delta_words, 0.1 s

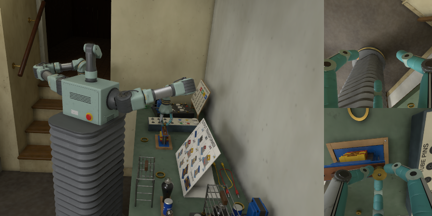R 79 812 1780, 0 100 0, 54 0 84, 22, tips 0 -17 146, 20 10 146, -15 10 146. L -550 730 2022, 0 100 1, 45 -1 89, 81, tips 0 48 146, 42 -25 146, -42 -24 147. Base. Camera 1779, 3 36 93, 100 -8 0

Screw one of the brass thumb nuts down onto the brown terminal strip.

R left 2 cw 39 close 15t500507497i489496496m510494495 L right 0 close 1t500500500i500500500m500500500 B500500500
